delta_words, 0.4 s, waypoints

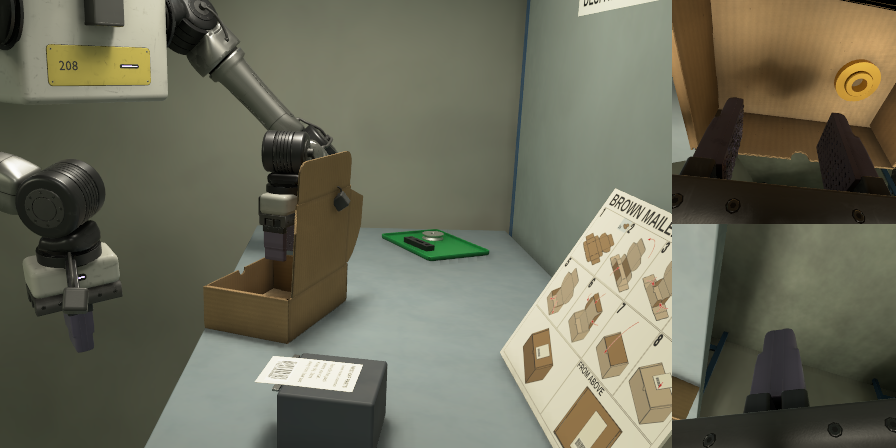R -296 321 789, 1 99 14, -84 9 -53, 0. L -83 322 1216, 0 100 0, -43 0 -90, 60. Base. Camera 1253, 0 22 98, 100 -2 0

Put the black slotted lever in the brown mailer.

R right 0 L right 54 up 5 away 137 cw 10 open 34
